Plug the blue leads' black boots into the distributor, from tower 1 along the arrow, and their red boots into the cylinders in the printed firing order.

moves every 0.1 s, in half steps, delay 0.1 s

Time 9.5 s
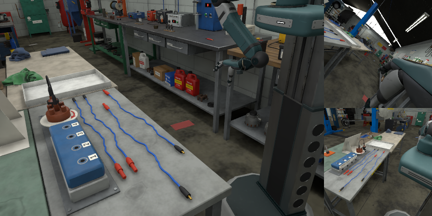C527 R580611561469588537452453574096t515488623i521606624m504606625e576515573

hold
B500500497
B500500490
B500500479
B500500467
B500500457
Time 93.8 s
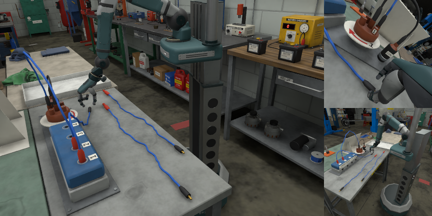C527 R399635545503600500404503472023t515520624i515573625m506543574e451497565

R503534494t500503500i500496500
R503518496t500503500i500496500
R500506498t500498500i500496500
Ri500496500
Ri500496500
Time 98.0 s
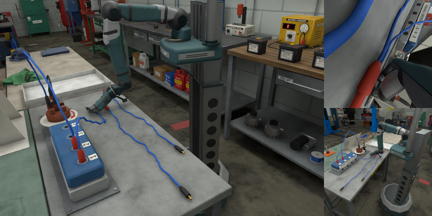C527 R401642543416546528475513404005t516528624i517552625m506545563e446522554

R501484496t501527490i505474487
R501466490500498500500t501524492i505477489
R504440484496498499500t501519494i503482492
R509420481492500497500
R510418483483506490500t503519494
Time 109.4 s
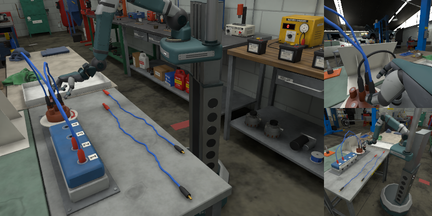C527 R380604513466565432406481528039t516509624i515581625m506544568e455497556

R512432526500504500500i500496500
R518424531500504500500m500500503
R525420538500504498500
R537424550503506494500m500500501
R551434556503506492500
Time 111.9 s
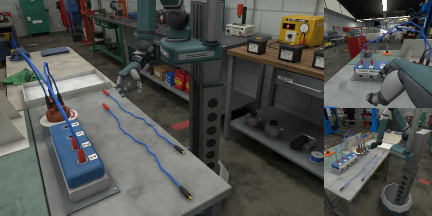C527 R472592472522573435406497466032t515514624i515579625m506544574e497471540

R588540448501478496500
R588542448502478498500
R588542450502478498500
R590542450500480498500
R588546452500480498500
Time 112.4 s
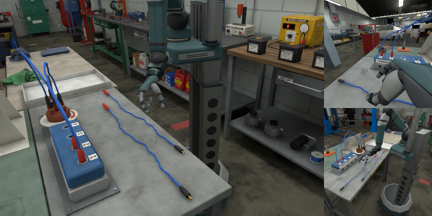C527 R495604459536573442415499447032t515514624i515579625m506544574e504481526

R583552459500482498500
R574568476498484500500
R559582494496488499500
R538584514494492499500
R519574525492496501500
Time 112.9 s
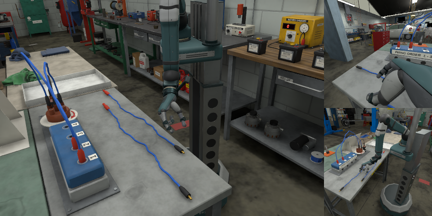C527 R515622452544572446423499436032t515514624i515579625m506544574e513497513

R507554523492500501500
R502534514
R501518508498500500500
R501508506
R499504504
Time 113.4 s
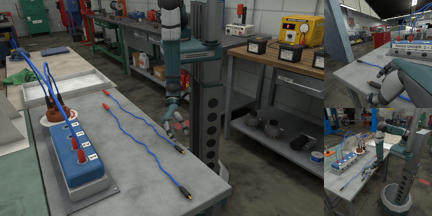C527 R516633457544570443424496435032t515514624i515579625m506544574e513511506

hold
hold
hold
R493506491500504498500t500505500i500495500
R488516484501506494500
R485528480499508492500i500495500
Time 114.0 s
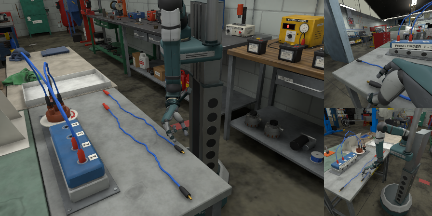C527 R516634456544569443423496436031t515515624i515578625m506544574e513512506

R485534480499508492500t500504500i500496500
R488532488t500503500i500496500
R492526497500502498500t500503500i500496500
R496516499t500503500i500496500
Rt500503500i500496500
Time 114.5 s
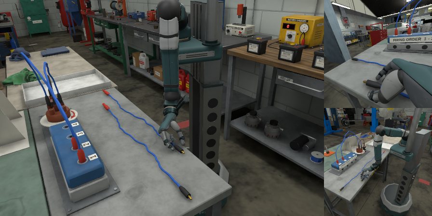C527 R513641452545567441420501440021t515521624i515571625m506544574e511520504

Rt500504500i500496500
Rt500504500i500496500
Rt500504500i500495500
Rt500504500
Ri500495500
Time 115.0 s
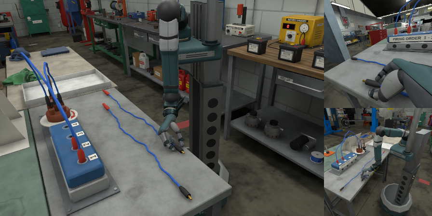C527 R513642452545567441420501440014t516525624i516566625m506544574e511521504

Rt499504500i500495500
Rt499504500i500495500
R500498502t499504500i500494500
R497484504t499504500i500494500
R495466507500502500500t499500500i500498500
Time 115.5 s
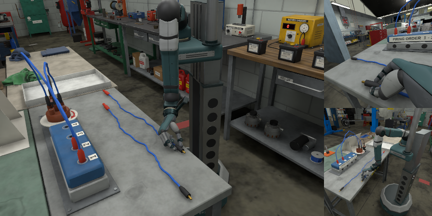C527 R513642452545567441420501440006t515530624i516560626m506544574e511521504

R488444514500502502500t501512496i502487495m500500498
R479426523501502506500t503525491i505476489m500500497
R463420531504500515500t504533485i506470483m500500497
R451424535505496523500m500500497
R442438538508494531500t504531486i506471485m500500497
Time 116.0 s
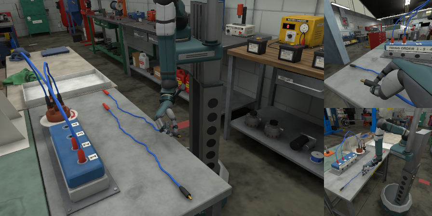C527 R507626457540570441419497441001t515533624i516556625m506544572e508505510

R438450538509492534500m500500497
R436458535511492534500m500500497
R436460535511492534500
R436460535511492534500m500500497
R436462535514492532500
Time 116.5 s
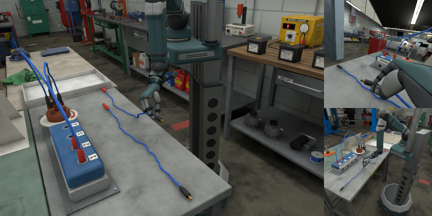C527 R490613467520584450427479435000t515535623i516555625m506544568e500489521

R436464535516492533500
R436464535516492533500m500500497
R434466537516492533500
R434468537518492531500
R432470537518494531500
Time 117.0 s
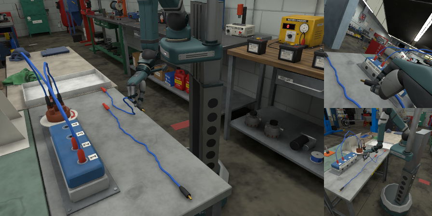C527 R472603477496593463441468426000t515535623i516555625m506544564e495478533

R432472537520492531500
R432474539520492529500
R432476539520492529500
R430480538522492529500
R428482540524492528500
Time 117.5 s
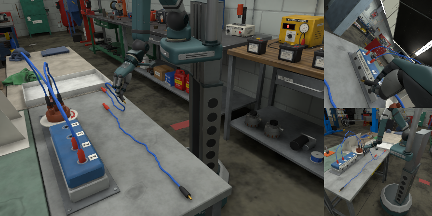C527 R455597487474594477454467417000t515535623i516555625m507544563e492471544

R428484540524492528500
R428484540524492528500
R430488540525492526500
R428488540525492524500
R426488540527492524500
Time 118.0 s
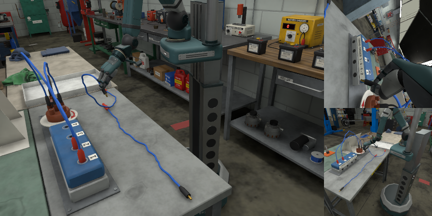C527 R434592499449586496470478407000t515535623i516555625m507544563e488469551

R422490539527492524500
R411492530525492522500
R403496514523494520500
R404500494516496512500
R412502477511498508500
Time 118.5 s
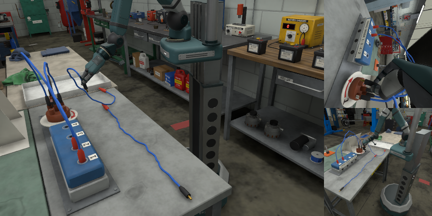C527 R411589507432573511480496402000t515535623i516555625m507544563e481471555

R425504471
R436506469t505530487m500501499
R442506465
R444504466
R444504466
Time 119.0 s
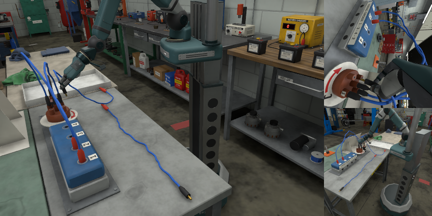C527 R390590499430570514481500402000t517535623i516556625m507545563e473479551

R446504468498502500500
R459504474
R474502482500500502500
R487502490
R493500495t500528487i506471484
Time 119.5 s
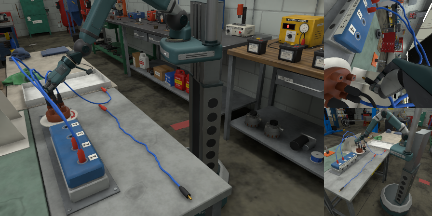C527 R379591492430570514480500402000t519536624i516556625m507545563e467487547

hold
hold
hold
R500500500
hold
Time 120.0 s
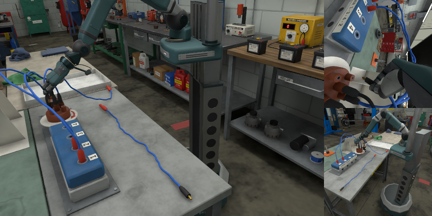C527 R377592491430570514480500402000t519535624i516556625m507545563e467488547

Rt499528487
hold
hold
hold
hold
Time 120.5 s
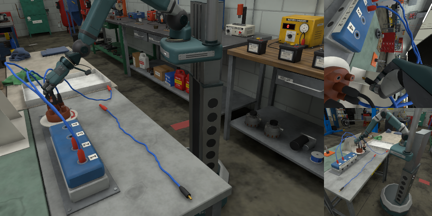C527 R377592491430570514480500402000t519535624i516556625m507545563e467488547

hold
Rt498528487i506470484
hold
hold
hold
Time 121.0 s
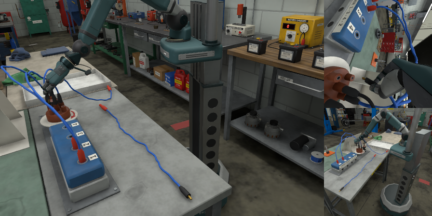C527 R377592491430570514480500402000t518536624i516556625m507545563e467488547

hold
hold
hold
R500502500504498501500
R500506500508494503500
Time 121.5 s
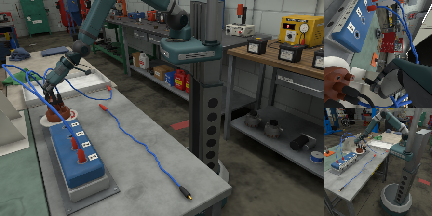C527 R377592491430570514480500402000t518536623i516556625m507545563e467488547

R498510498511490506500
R498514498515488508500
R500518498515488508500
R500520500513488508500
R500520500509492505500t498528487i506469483
